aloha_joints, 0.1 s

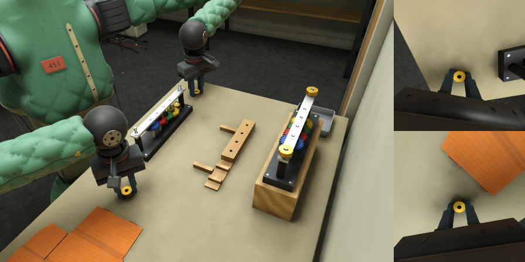R joints 89 47 -88 122 90 -91 -84, 639 -135 13, 0 0 -100, -35 -94 0, 25. L joints 102 73 -102 145 92 -87 61, 464 291 13, 0 0 -100, -17 -98 0, 25. Torso joints 466. Camera 1104 -323 606, -55 52 -66, 71 70 -5
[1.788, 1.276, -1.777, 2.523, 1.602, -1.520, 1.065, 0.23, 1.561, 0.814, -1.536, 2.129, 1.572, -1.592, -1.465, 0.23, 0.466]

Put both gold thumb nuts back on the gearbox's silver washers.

[1.791, 1.276, -1.774, 2.523, 1.607, -1.522, 1.064, 0.00, 1.564, 0.814, -1.534, 2.129, 1.576, -1.595, -1.465, 0.00, 0.466]
